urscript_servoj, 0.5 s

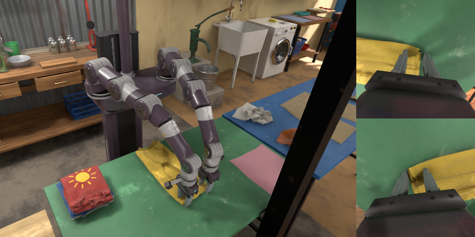R joints -14 100 -14 44 1 53 -77, 576 -60 817, -7 0 -100, -100 -1 7, 40. L joints -13 90 2 43 1 48 -78, 569 66 817, -6 0 -100, 100 0 -6, 40. Torso joints 821. Base. Camera 1123 -555 1709, -66 52 -55, 59 81 6
servoj([-0.2384, 1.7534, -0.2437, 0.7677, 0.0221, 0.9333, -1.3516]) # right
rq_move(147) # right
servoj([-0.2305, 1.5626, 0.0332, 0.7553, 0.0226, 0.8421, -1.3540]) # left
rq_move(147) # left
set_torso([0.821])
set_base([0.000, 0.000, 0.0000])

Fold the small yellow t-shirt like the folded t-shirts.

servoj([-0.2378, 1.7796, -0.2447, 0.7301, 0.0227, 0.9456, -1.3522]) # right
servoj([-0.2308, 1.5893, 0.0237, 0.7291, 0.0221, 0.8515, -1.3531]) # left
